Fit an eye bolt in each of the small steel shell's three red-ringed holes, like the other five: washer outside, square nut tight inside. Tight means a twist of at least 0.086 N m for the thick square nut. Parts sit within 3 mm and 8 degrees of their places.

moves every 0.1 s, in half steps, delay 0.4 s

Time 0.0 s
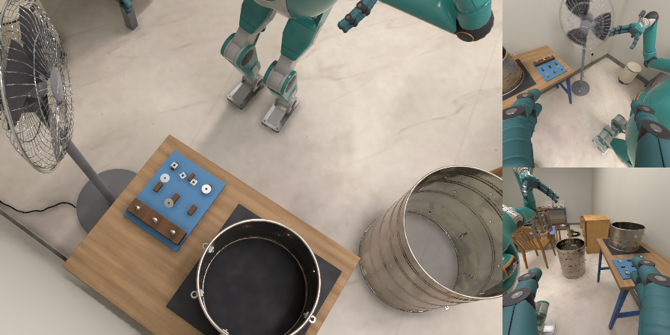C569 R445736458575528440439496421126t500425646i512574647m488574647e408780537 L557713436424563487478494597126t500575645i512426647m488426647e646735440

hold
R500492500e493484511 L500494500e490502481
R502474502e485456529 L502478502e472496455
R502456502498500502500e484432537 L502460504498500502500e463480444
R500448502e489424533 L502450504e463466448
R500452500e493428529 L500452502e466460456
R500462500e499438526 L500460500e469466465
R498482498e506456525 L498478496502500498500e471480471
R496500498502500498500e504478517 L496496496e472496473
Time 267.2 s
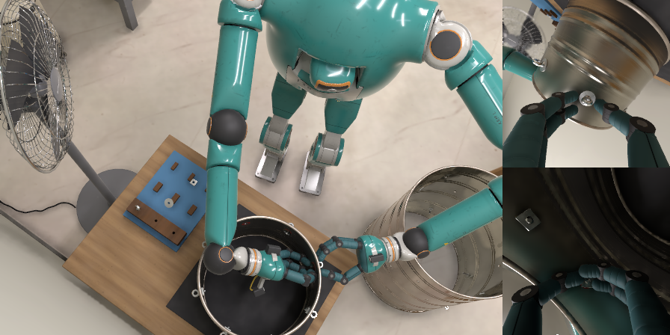C569 R548778293591541495470574560002t500488631i512499627m488515631e495750370 L553775298402500479517559421022t500520645i512481647m488481647e663734344

L500504500604500524500
L500504500604498524500t500496501i500505500m500505500
L500504502604498524500e487484491
L500502502580500520500t500496500i500505500m500505500
L500500500537500510500t500494500i500505500m500505500
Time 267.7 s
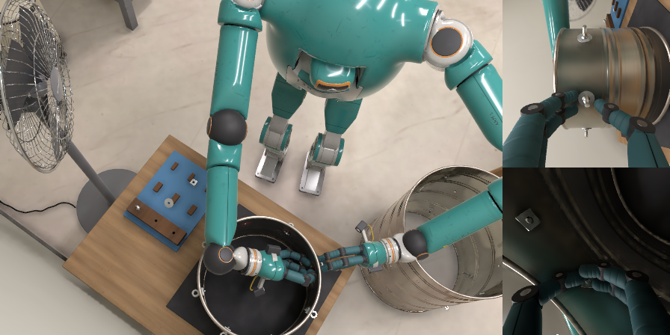C569 R548778293591541495470574560002t500488631i512499627m488515631e495750370 L553776297402500479496599515022t500520645i512481647m488481647e659729340

L500502500510500501500t500494500i500505500m500505500
Lt500495500i500505500m500505500
Lt500495500i500506500m500505500
Lt500494500i500506500m500505500
L500498500476500496500t500499500i500506500m500505500
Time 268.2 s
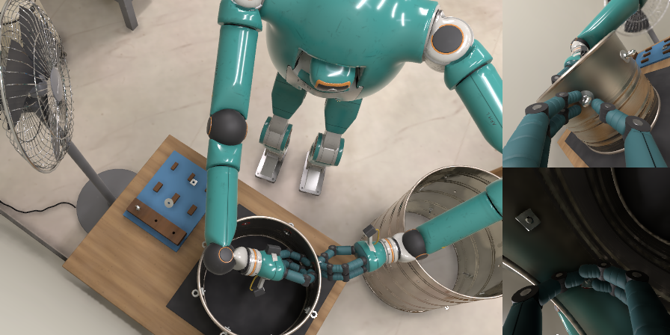C569 R548778293591541495470574560002t500488631i512499627m488515631e495749370 L553777297402499478484568572012t500515646i512486647m488486647e657726339

L500498498435500486500t500493497i500505498m500504498
L500498498408502477500t500487492i500510494m500509495
L500498498398502474500t500483491i500512493m500510494
L500498500396500476500t500483491i500515492m500509495e509512507
L502498500396500476500t500483490i500518491
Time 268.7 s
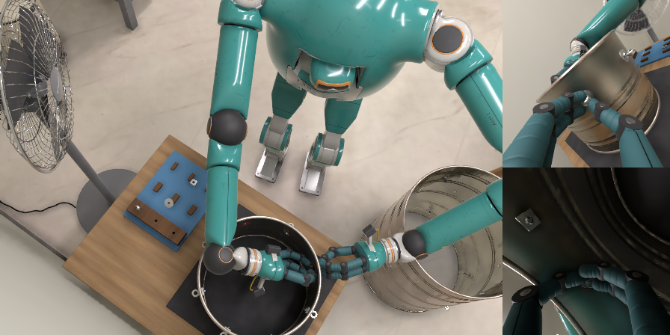C569 R548778293591541495470574560002t500489630i512499627m488515631e495749370 L553777297402500478485572567000t500509646i512492648m488493647e657727339

L502498502396502476500t500485491i500517491m500505497
L502498502396502476500t500483490i500519490m500506497
L502498504396500476500t500481488i500521489m500508496e511514511
L502498504396500474500t500480487i500522488m500509495
L499498506396500474500t500478487i500523488m500510495
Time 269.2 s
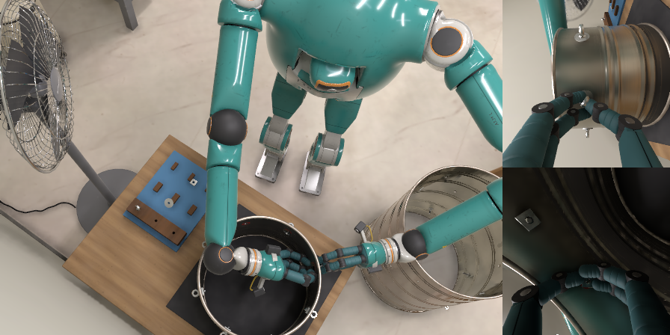C569 R548779293591541495470574560002t500489630i512499627m488515632e495750370 L552776297402500478506596472000t500506644i512492647m488502642e660731342

L499498506396500476500m500509495
L499498508396500476500
L499498508396500476500e513522513
L499500508396502476500
L499500510396502476500
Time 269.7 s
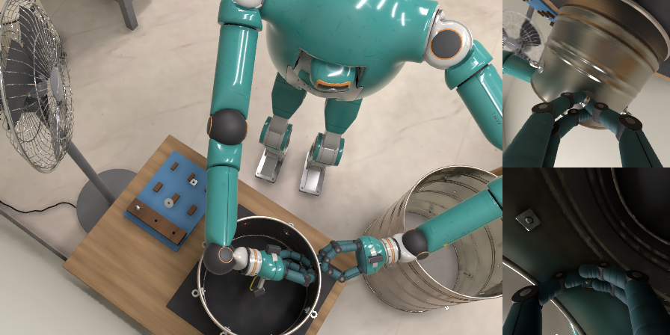C569 R548778293591541495470574560002t500489630i512499627m488515631e496749370 L552775297402500479520537409000t500506644i512492646m488503642e662735344

L499500508419500482500t500477485i500522488m500509495
L499500508461500492500
L499500506
hold
hold
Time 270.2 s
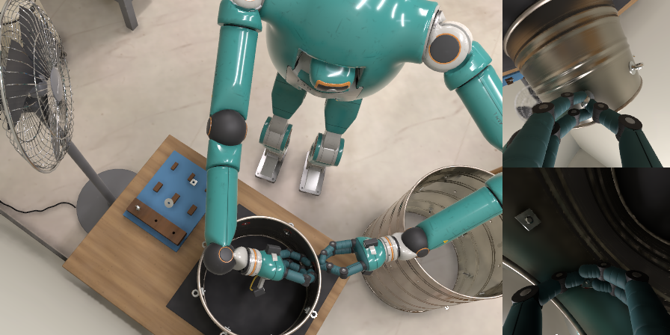C569 R548778293591541495470574560002t500489630i512499627m488515631e495750370 L552775298402500478516436425000t500506644i512493646m488503642e666743348

Rt500513492i500496498m500484491 Lt500488494i500512495m500505498
Rt500515489i500494496m500482489 Lt500501500i500501500m500501500
Rt500516489m500481489 Lt500502500i500498500m500499500
Rm500480489 Lt500502500i500497500m500497500
Ri500495497 Lt500502499i500496500m500495500
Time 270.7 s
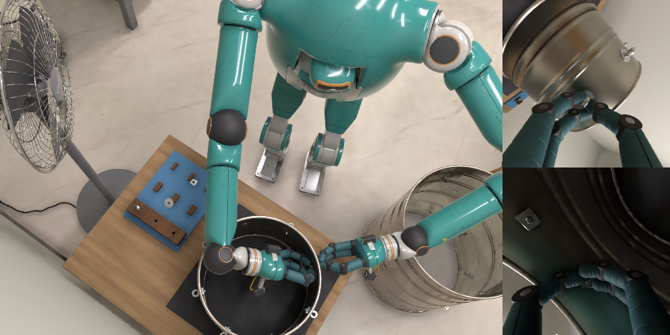C569 R548778293591541495470574560002t500489630i512499627m488515631e495750370 L552775298402500478515428432000t500506644i512492646m488504642e666743349

Lt500507500i500492500m500487502
L500502500500500500500t500510501i500490500m500482504
Lt500509501m500484504
Lm500489503
Lt500503500
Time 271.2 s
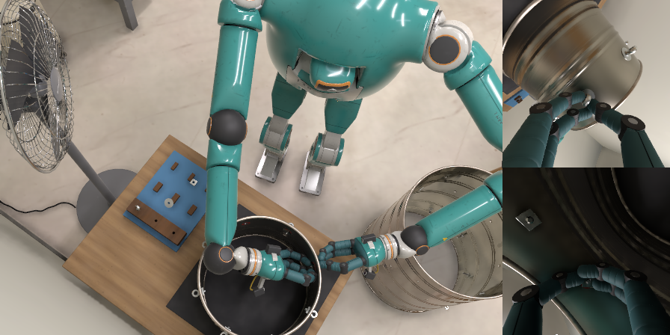C569 R548778293591541495470574560000t500489630i512498627m488515632e495750370 L552775299402500478515429432000t500511644i512488646m488499642e666743349

Lm500496501
hold
hold
hold
L502498498523500506500
L502498498565500516500
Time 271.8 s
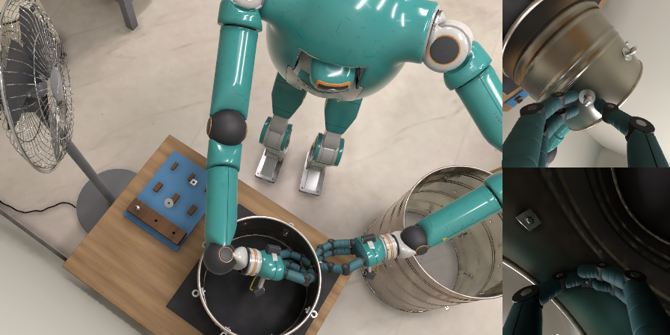C569 R548778293591541495470574560000t500489630i512498627m488515632e495750370 L552775299402500478515429432022t500520645i512480647m488481646e666744349

L500498496594500521500e492468483
L500500496604500524500
L503500494604498524500
L502504496606498524500e489472485
L502502496606500524500
L500502496604500524500
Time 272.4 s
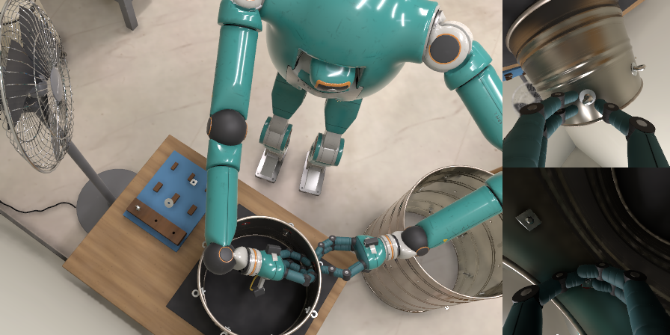C569 R548778293591541495470574560000t500489630i512497627m488515632e495750370 L552775299402500479520464409023t500520645i512480647m488481647e665740347

L500502496606498524500
L500504498606498524500
L500504498604500526500e487480489
L500504498606500526500
L500502498606500524500
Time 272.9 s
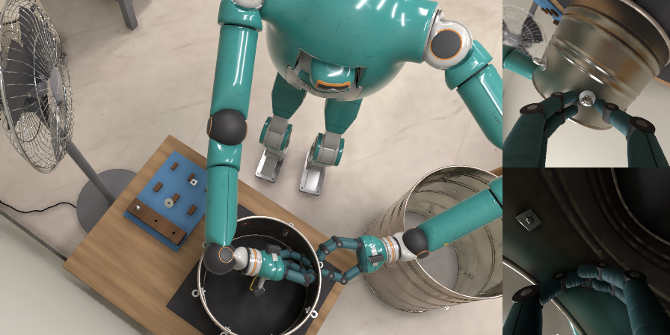C569 R548778293591541495470574560000t500489630i512497627m488515632e495750370 L552775298402500479516568428023t500520645i512480647m488481647e662732343

L500504500606498524500
L500504500604498524500t500495500i500505500m500505500e487484491
Rt500516489i500495496m500479487 L500504502606500524500
L500502500582500520500i500505500m500505500
L500502500539500510500t500495500i500505500m500505500
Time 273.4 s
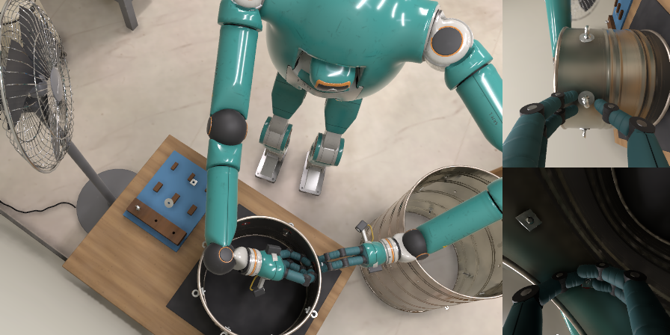C569 R548778293591541495470574560000t500489630i512497627m488515632e495749370 L552776297402500479496598519023t500520645i512480647m488481647e659729340

L500500500t500495500i500505500m500505500
Li500505500m500505500
L500502500500500500500t500495500i500505500m500505500
Lt500495500i500505500m500505500
L500500500480500496500t500498500i500505500m500505500
